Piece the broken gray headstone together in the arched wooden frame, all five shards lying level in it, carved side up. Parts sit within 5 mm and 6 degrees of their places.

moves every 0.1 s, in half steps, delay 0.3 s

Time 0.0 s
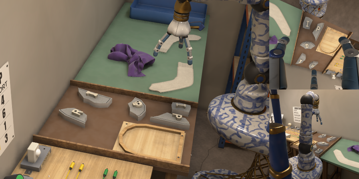C532 R557690626500600499465499406142t500418647i571541647m429541647e636634643

hold
R500496500
R500484500e500484500
R500470500e500468500
R501458502e500460500
R501448502e500460500
R500452500e500460500
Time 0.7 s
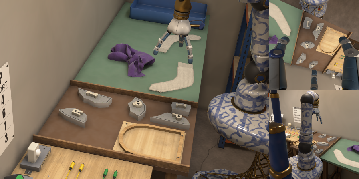C532 R557686626500600499465499406142t500418647i571541647m429541647e636630643

R500460500e500460500
R500460500e500460500
R500460500e500460500
R500460500e500460500
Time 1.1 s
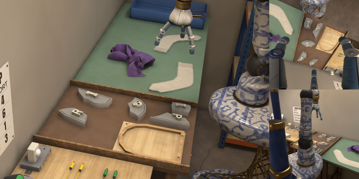C532 R557676626500600499465499406142t500418647i571541647m429541647e636622643

R500460500e500460500
R500462500e500460500
R500464500e500460500
R500470500e500460500
